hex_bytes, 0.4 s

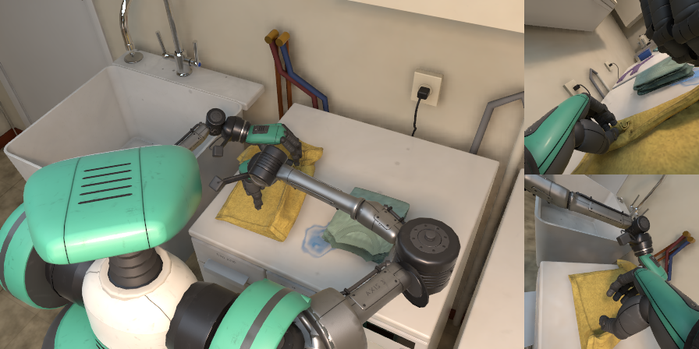R -98 887 795, 0 100 1, -32 -1 95, 33, tips 15 23 124, 21 71 125, 4 71 125, -13 72 122, -28 73 109. L -8 941 957, 53 83 -15, -83 55 11, 0, tips 16 -45 122, 20 -59 125, 3 -55 124, -13 -53 122, -28 -54 109. Base. Camera 1831, -6 71 70, 100 9 0

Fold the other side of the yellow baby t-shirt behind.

7DA7D77BA802802862A608008008008008008008008008008008008008008008007E98697D375775D84BEEE7C59B18CD80E7178617FA7858378007A48007FF7A9800800800800
